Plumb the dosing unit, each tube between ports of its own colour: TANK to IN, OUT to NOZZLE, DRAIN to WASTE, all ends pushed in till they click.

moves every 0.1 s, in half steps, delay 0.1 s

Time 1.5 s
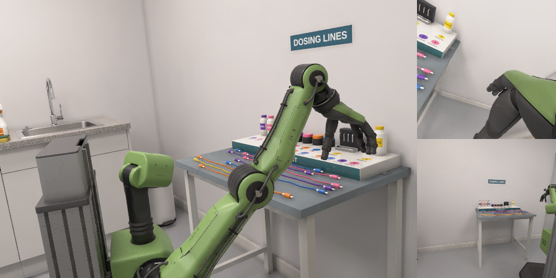C512 R581560465500600500597500526096t515488623i521606624m504606625r487607622e518570447

hold
R500496500e500496500
R500486500e500486500
R500472500e500472500
R500458500e489450497
R500446500e467424491
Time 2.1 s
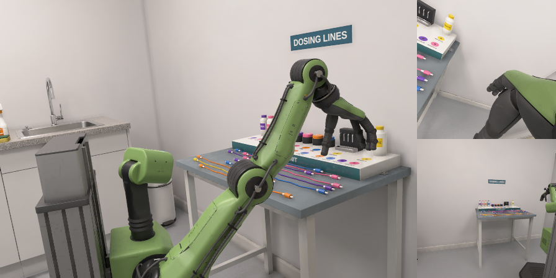C512 R582555465500600500597500526096t515488623i521606624m504606625r487607622e517565446

R499442501e467424491
R499444501e484440496
R504450501e497450500
R504454501e503456500
R500452500e503456500
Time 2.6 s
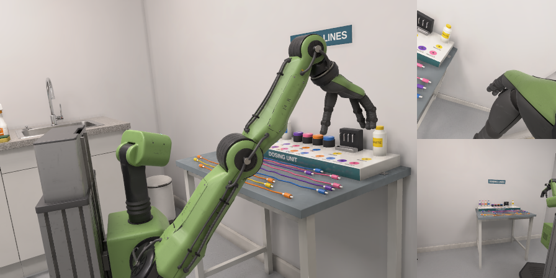C512 R581541465500600500597499526096t515488623i521606624m504606625r487607622e513548445

R501452501e501454501
R501450501e499452499
R500448500e497450500
R500450500e500454500
R500458500e524474506
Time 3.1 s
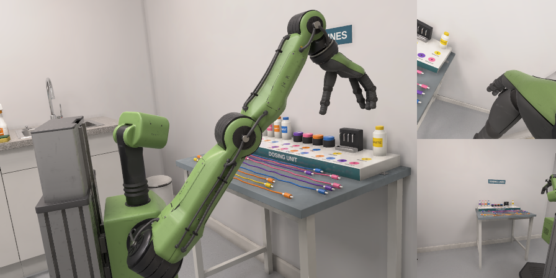C512 R581529465501600500597499526096t515488623i521606624m504606625r487607622e513536445

R503474500e540500510
R503490500e529506508
hold
hold
hold
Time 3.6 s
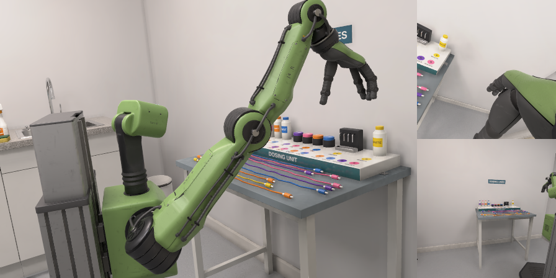C512 R581525465500600500597500526096t515488623i521606624m504606625r487607622e519536447

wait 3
R500498500e500498500
Re500498500
hold
hold
E500506
E501527
E503558
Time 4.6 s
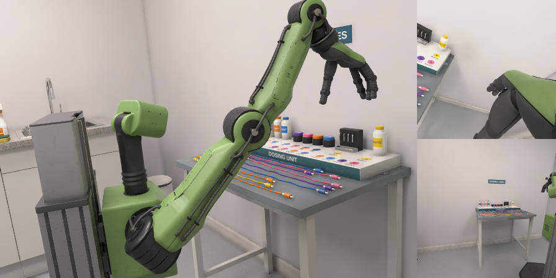C512 R581525465500600500597500526096t515488623i521606624m504606625r487607622e518536447

E505587
E505600
E504591
E503561
hold
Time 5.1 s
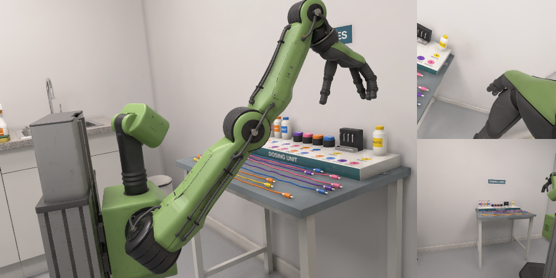C512 R581525465500600500597500526096t515488623i521606624m504606625r487607622e518536447

hold
hold
hold
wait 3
R501496501e500496500
R501490501e500490500
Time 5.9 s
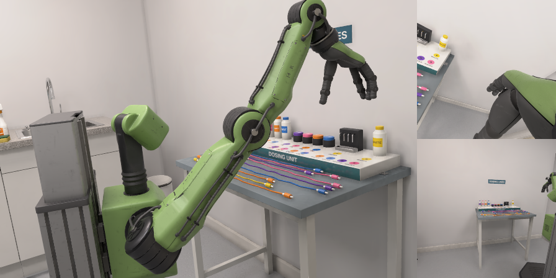C512 R581525465500600500597500526096t515488623i521606624m504606625r487607622e518535447

R499482501e500484500
R499476501e500478500
R500470500e500470500
R500464500e501464501
R500456500e493452499
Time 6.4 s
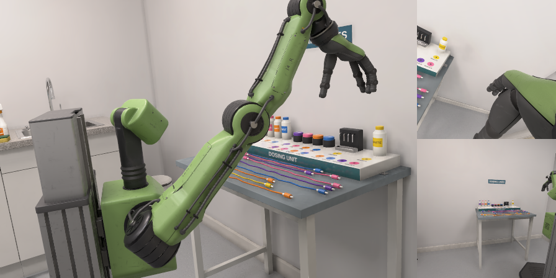C512 R582519465500600500597500526096t515488623i521606624m504606625r487607622e518529447

R500450500e482438496
R500444500e467424490
R500446500e476432493
R500446500e487442496
R503452500e501454501
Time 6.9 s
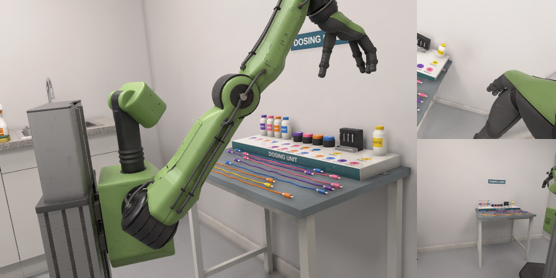C512 R581506465500600500597500526096t515488623i521606624m504606625r487607622e513512445

R501452501e501454501
R501450501e497452500
R501448501e497452500
R500450500e500454500
R501452501e503456500
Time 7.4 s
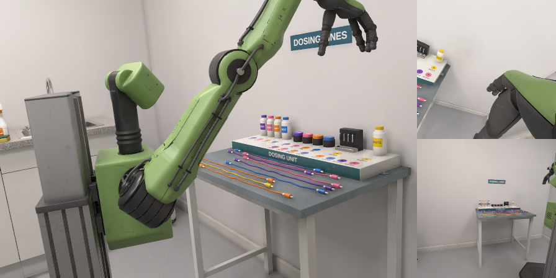C512 R581494465501600501597499526096t515488623i521606624m504606625r487607622e513500445

R501452501e500454500
R500452500e500454500
R500450500e499452499
R500448500e497450500
R501448501e496450499
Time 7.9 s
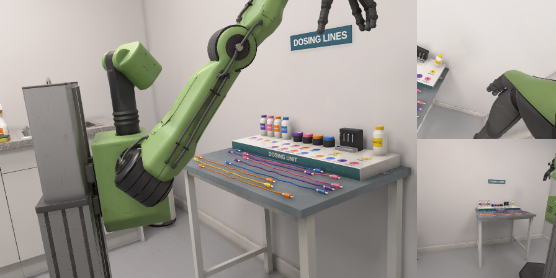C512 R581481465500600500597500526096t515488623i521606624m504606625r487607622e513487445

R500452500e503456500
R501452501e503456500
R503452500e500452500
R500448500e496450499
R500448500e497452500
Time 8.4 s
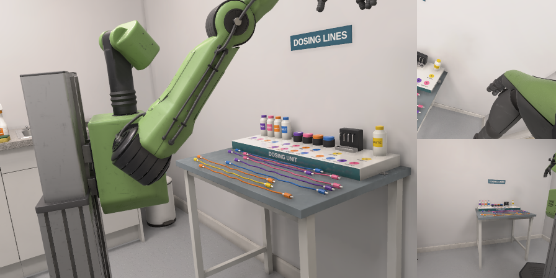C512 R582469465500600500597500526096t515488623i521606624m504606625r487607622e513474445

R500450500e499452499
R501452501e500452500
R501452501e500454500
R501452501e503456500
R500450500e499452499
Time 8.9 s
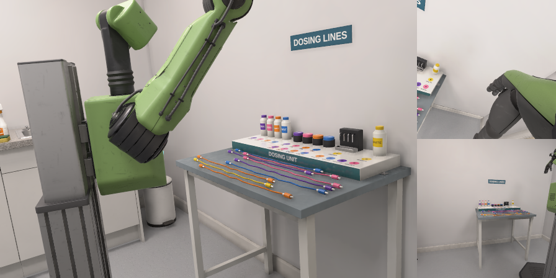C512 R581456465500600500597499526096t515488623i521606624m504606625r487607622e513462445

R500452500e500454500
R500450500e500454500
R500450500e499452499
R500450500e499452499
R500450500e500454500
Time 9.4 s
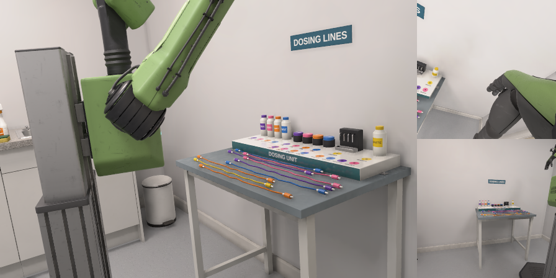C512 R581444465500600500597500526096t515488623i521606624m504606625r487607622e513449445

R501450501e500454500
R501450501e497452500
R501452501e500454500
R500456500e516466504
R500464500e537488508
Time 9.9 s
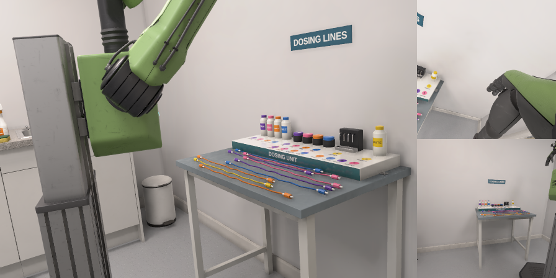C512 R581431465500600500597500526096t515488623i521606624m504606625r487607622e514438446

R501472501e531494508
R503480500e514488503
R500484500e500484500
R496490499
hold
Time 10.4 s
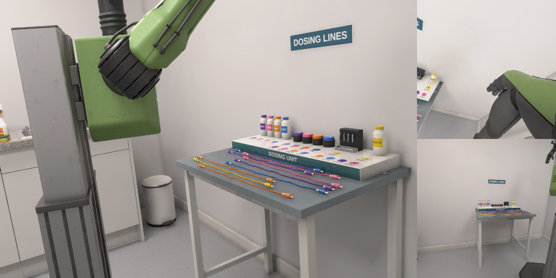C512 R582425465500600500597500526096t515488623i521606624m504606625r487607622e519436447

hold
hold
hold
hold
Rm500498500
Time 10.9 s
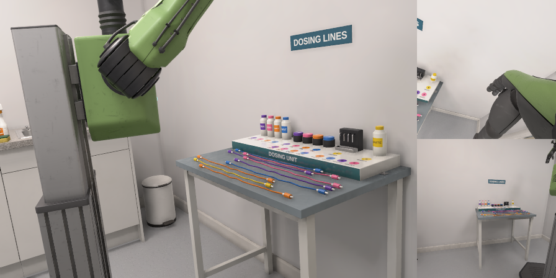C512 R582425465500600500597500526096t515488623i521606624m504606625r487607622e518436447

Ri498500500m500481499r500489501
Ri496500500m500456485r500458494
Ri495500500m502444462r502436467
Ri496500500m502457456r503447447
Rm502480467r502475456
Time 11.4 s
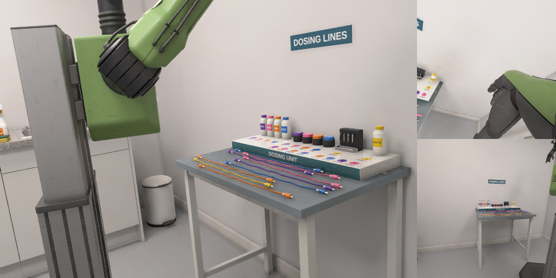C512 R582425465500600500597500526077t515488623i517605624m505554601r488552605e518436447

Rr501495477
Rm500498493r500499493
Rm500500495r500500495
Rr500501496 E491500
E470501
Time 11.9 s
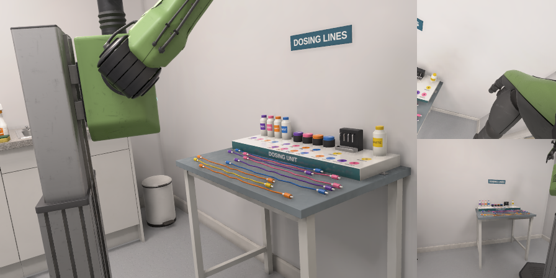C512 R582425465500600500597500526071t515488623i515605624m506543575r490539568e518436447

E438503
E404504
E374506
E354506
E345507
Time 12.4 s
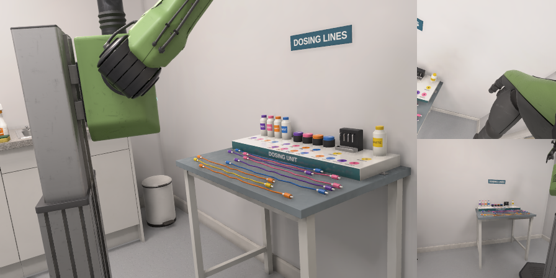C512 R582425465500600500597500526072t515488623i515605624m506543574r490540566e518436447

E348506
E363506
E389505
E424503
hold
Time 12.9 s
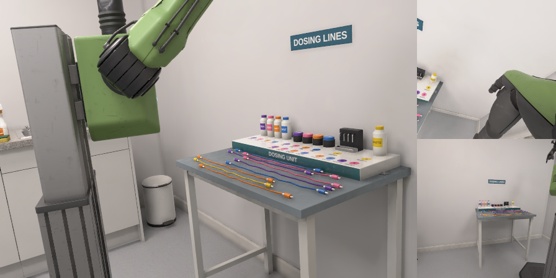C512 R581425465500600500597500526072t515488623i515605624m506543574r490540566e518436447

hold
hold
hold
hold
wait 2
R523506502504502494500
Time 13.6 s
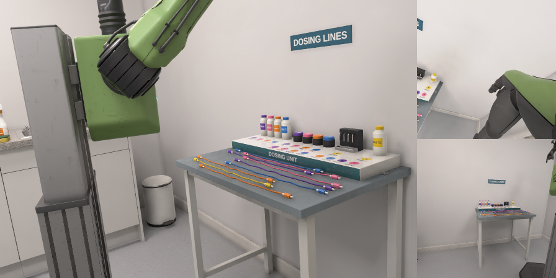C512 R581425465500600500597500526072t515488623i515605624m506543574r490540566e518436447

R549512506507506486500
R586524508512510479500
R610532508516512473500
R619542504519514469500
R615548496520518468500
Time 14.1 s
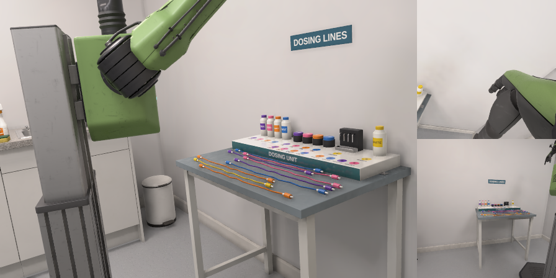C512 R600430467517598508597482518072t515488623i515605624m506543574r490540566e528447447

R601564490522520472500
R584580482522520476500
R558600477520520482500
R533610476519520484500
R509620478518518483500
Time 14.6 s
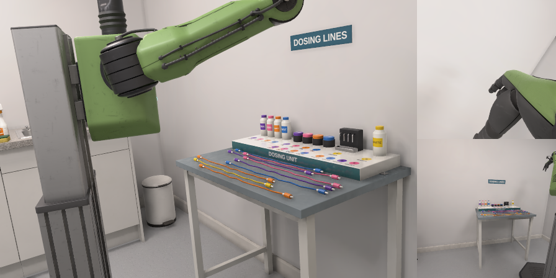C512 R623450464539590521592461496072t515488623i515605624m506543574r490540566e543482446

R494624478517516479500
R483630479517514474500
R473628480517512470500
R459626479515508466500
R444622480513504463500
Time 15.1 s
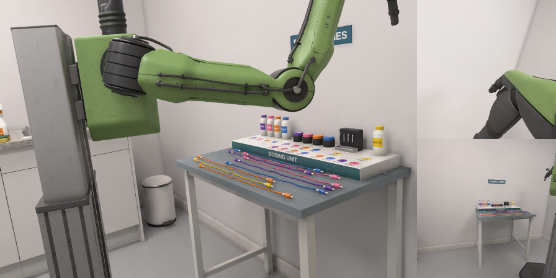C512 R621481458561574527579443477072t515488623i515605624m506543574r490540566e538530438

R431614480512500464500
R419608478511496468500
R414600481508494474500
R413598484507490481500
R414592487506488488500
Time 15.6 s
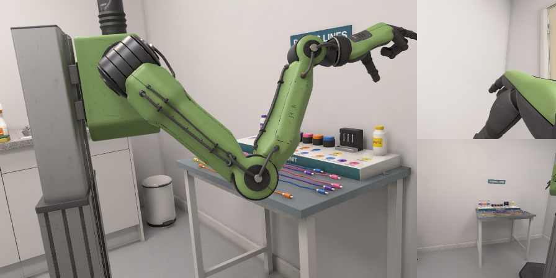C512 R602509453578552535561426472072t515488623i515605624m506543574r490540566e508564418

R416586491504486494500
R427572495502486499500
R443556501501488502500
R465534501501492502500
hold
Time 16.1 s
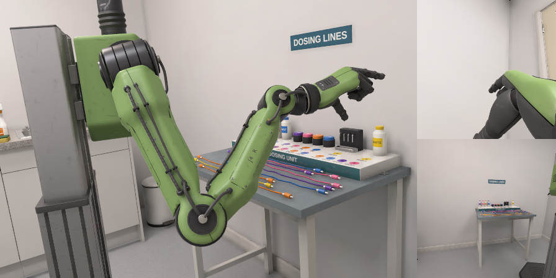C512 R584526451576548545562425477072t515488623i515605624m506543574r490540566e487570400

hold
R500504500
hold
B498500503
B495500512
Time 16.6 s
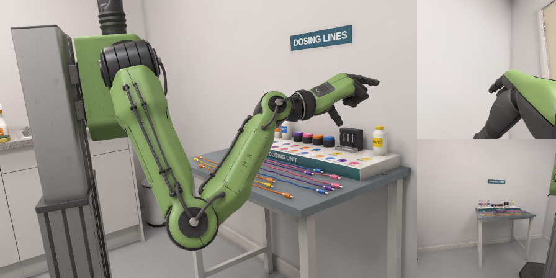C512 R583527451575548545562425477072t515488623i515605624m506543574r490540566e486570400

B490500523
R499498503 B485500535
B481499545
B477499556
B473498563
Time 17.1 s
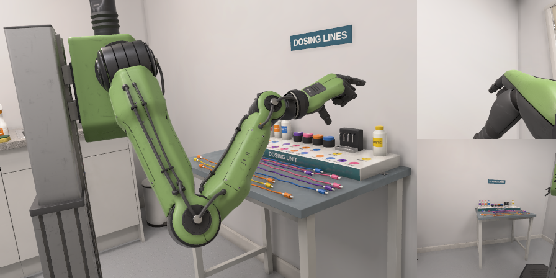C512 R578527466570548553564425484072t515488623i515605624m506543574r490540566e487570405

B469498569
R498498501 B467498575
B465497579
R498500502 B465497583
B464497584
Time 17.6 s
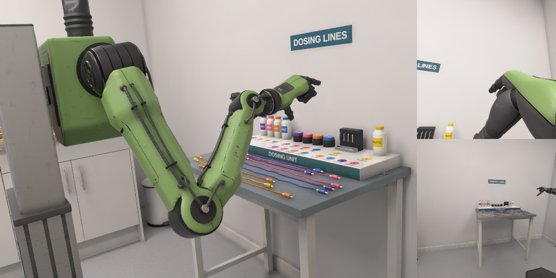C512 R558527499553548570566425502072t515488623i515605624m506543574r490540566e487570417

B464497582
B464497581
B466497578
B468497573
B471498565
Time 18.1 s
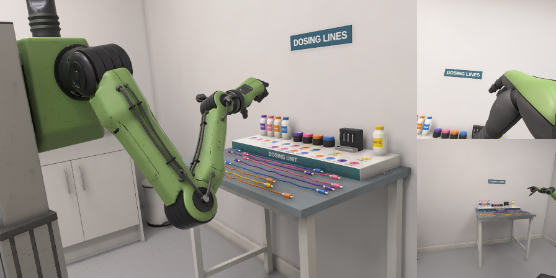C512 R528527527531548582563425521072t515488623i515605624m506543574r490540566e483570428

B475498557
R501500496 B479498549
B482499541
R502502501 B487499529
B492499519
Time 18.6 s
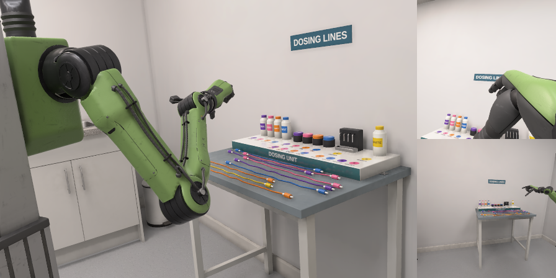C512 R505527539515548586558425532072t515488623i515605624m506543574r490540566e480570433

R503502499 B497499510
B504499507
B513499510
B523500519
R501502507 B531500530
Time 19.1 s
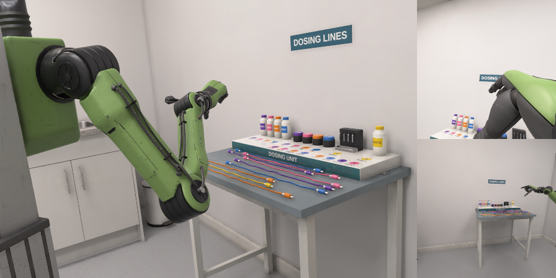C512 R503527543513548587557425533072t515488623i515605624m506543574r490540566e482570438

B540501537
B548502542
B555502548
B561503551
R498502503 B566504555
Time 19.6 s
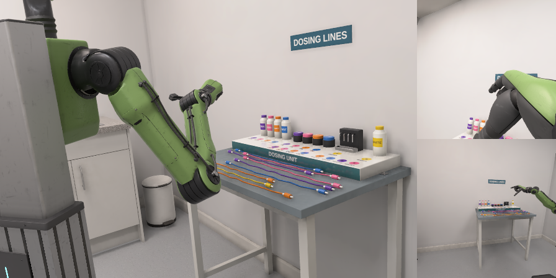C512 R497527579501548588552425540072t515488623i515605624m506543574r490540566e490570474

B569504558
B572505558
B574505558
B574505558
B573505555
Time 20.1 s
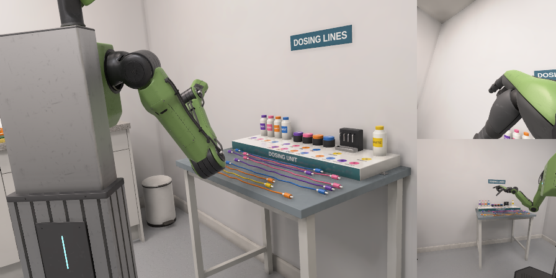C512 R478527632483548586543425550072t515488623i515605624m506543574r490540566e492570528

B571505554
B567504550
B562504545
B556503541
B550503536
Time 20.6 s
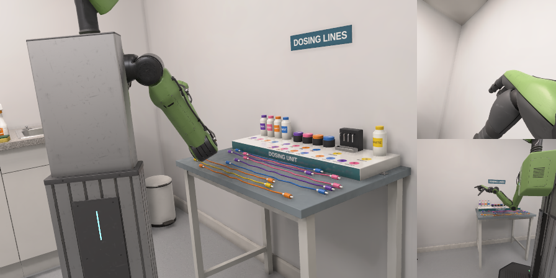C512 R451527677468548581533425558072t515488623i515605624m506543574r490540566e485570577

B542502529
R501498497 B533502523
B524501516
R504496495 B515501510
B506501503
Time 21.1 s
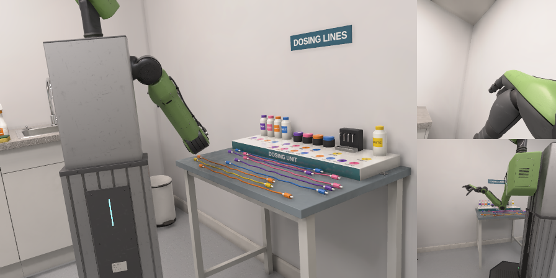C512 R435528699460548578527425560072t515488623i515605624m506543574r490540566e480570599

B501501492
B499501475
B500501457
R502500499 B500501443
B500501434
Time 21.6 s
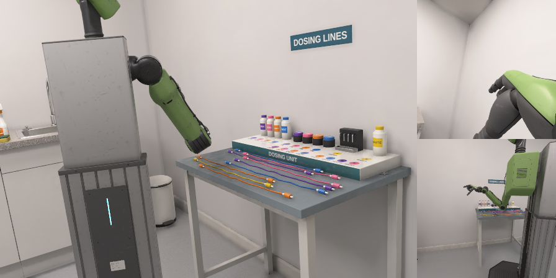C512 R448527696467548581532425558072t515488623i515605624m506543574r490540566e485569590

R502500499 B500501430
B500501433
R500500500 B500501442
B501501456
R499500501 B501501473
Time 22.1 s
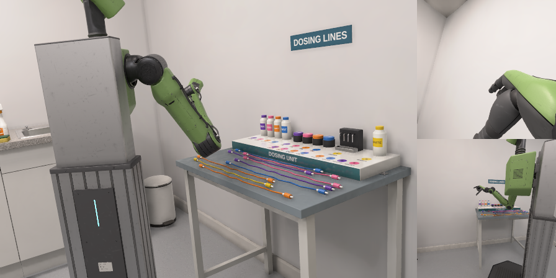C512 R480527682486548587544425549072t515488623i515605624m506543574r490540566e493569571

R497500503
R496500505
hold
hold
hold
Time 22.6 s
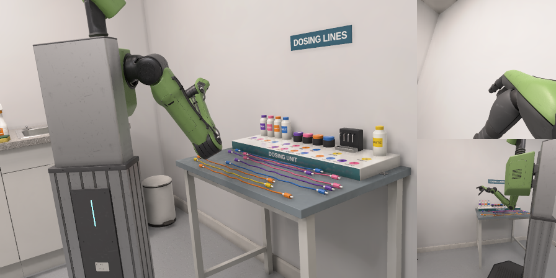C512 R484527680489548587546425547072t515488623i515605624m506543574r490540566e492570571

hold
R518514489492504503500t500506502i500488502 B500500500
R539532476484508510500t500512501i500483501
R566552457474514515500i500485501
R584566446467520519500t500511500i500489500
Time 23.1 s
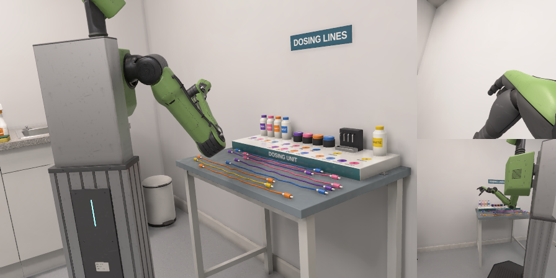C512 R489532677490554583551431551056t515496625i515592625m506543574r490540566e503563563

R589574440466524521500t500510500i500487500
R586578437467528519500t500513500i500488500
R582584436467530519500t500512500i500488500
R577586435470532519500t500511500i500488500
R576590434473532516500t500510500i500489500
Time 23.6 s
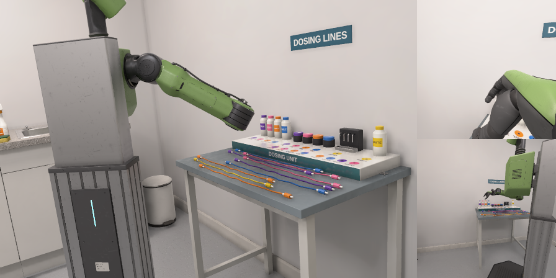C512 R512553661495575566573457553031t515513624i515575626m506543574r490540566e526533547

R573590431474532515500t500509500i500495500
R571590427475532513500t500510500i500496500
R567590423478532513500t500503499i500494499
R567590420481530513500t501518495i502478493m500500498r500500498
R564588420482528511500t500503500i500498500m500500501r501500500
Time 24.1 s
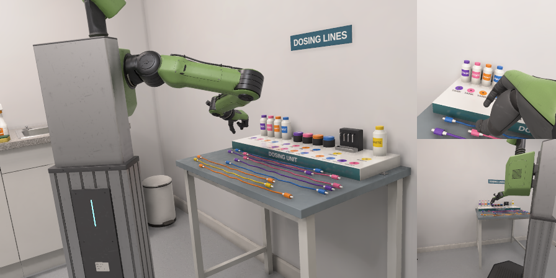C512 R530576643501586550590477537014t515525624i516563625m506543574r490540566e533511546

R553584435485518514500t501517496i502487496m500500499r500500498
R538576453490508518500t499495502i498513503m500500501r500500501
R521558476496496520500e503488505
R505538494500488518500i498512503m500500501
R500518500501490511500
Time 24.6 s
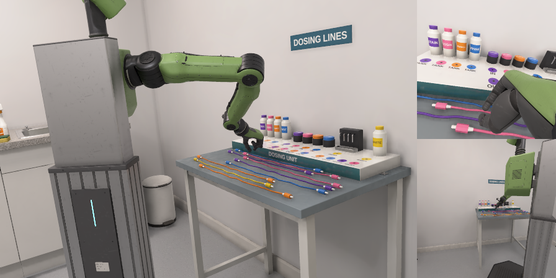C512 R540595631492590543595493531008t515530624i515563625m506543574r490540566e534506547

hold
R499500502
hold
hold
R492506506505492507500
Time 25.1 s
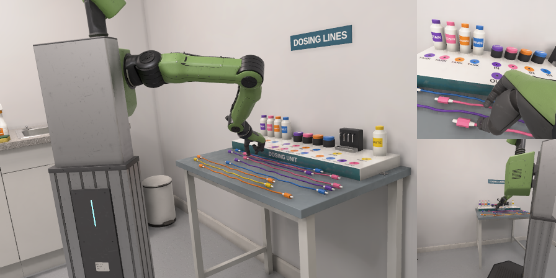C512 R540596631488590543594496534011t515528624i515565626m506543574r490540566e534506547

R484510515508484512500
R480512517511480515500
R481510516511480512500
R485516511512486508500
R487522509513492503500
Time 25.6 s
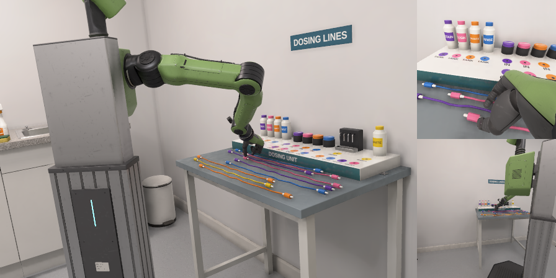C512 R536598634473585546588502547011t515528624i515565626m506543574r490540566e531515540

R488522508513496500500
R491518508510498498500
R495512506
hold
hold
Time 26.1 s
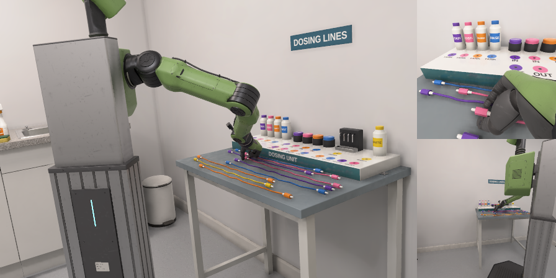C512 R533602636472580552587498549011t516529624i515565626m506543574r490540566e525528535

hold
Rt499504501i501494500
hold
Rt499504500
Rt498506500i500495500
Rt498506499
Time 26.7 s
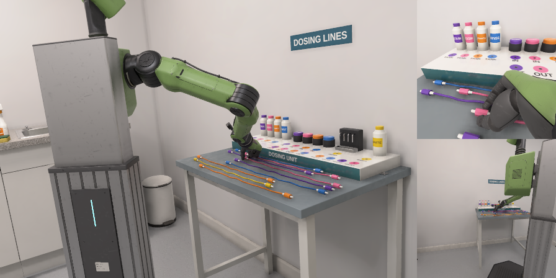C512 R533602636472580552587498549005t517531625i516560626m506543574r490540566e525528535

Rt498503500i500499500
Rt499507497i501493497m500500499r500500499
Rt499513496i502486495m500500497r500500497
Rt500518493i503482493
Rm500500497r500500497
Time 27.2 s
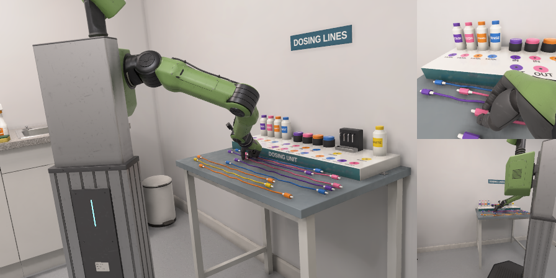C512 R533602636472580552587498549002t517533625i516557625m506544573r490540564e525528535

Rt500519494m500500497r500500497
Rt499518494m500500497
Rm500500497r500500497
hold
Rm500500497r500501497
R504492498497502500500
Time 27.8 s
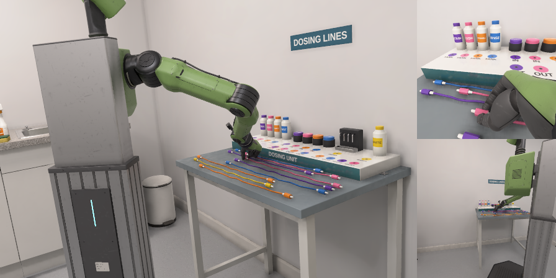C512 R533602636472580552587498549002t517534624i516557625m506544568r490540559e525528535

R504474498492504501500
R505456510488500492500t500515495i502486495m500500497r500501498
R505442525488492477500t500510497i501491497
R510436538490484462500t500508498i501492498r500501499
R513438540491480455500m500501499r500501500
